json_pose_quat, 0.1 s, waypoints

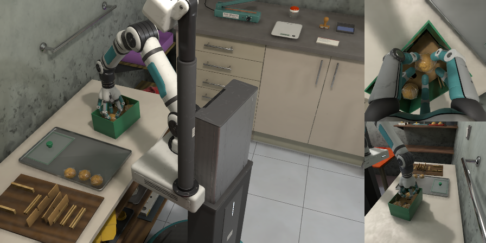R 585 -122 93, -9 9 -99, 99 -6 -10, 50, tips 0 -33 146, 31 -10 146, 19 27 147, -19 26 147, -31 -10 147. Base. Camera -548 920 1223, 45 -65 -62, -82 -57 0
{"arm": {"position": [0.585, -0.122, 0.093], "rotation": [0.065, -0.727, -0.683, 0.002], "gripper": 0.050, "thumb": [0.000, -0.033, 0.146], "index": [0.031, -0.010, 0.146], "middle": [0.019, 0.027, 0.147], "ring": [-0.019, 0.026, 0.147], "little": [-0.031, -0.010, 0.147]}, "base": [0.000, 0.000, 0.000]}

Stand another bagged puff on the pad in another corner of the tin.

{"arm": {"rotation": [0.064, -0.732, -0.679, 0.001], "gripper": 0.049, "thumb": [0.000, -0.032, 0.146], "middle": [0.019, 0.028, 0.147], "little": [-0.030, -0.010, 0.147]}, "base": [0.000, -0.001, 0.000]}
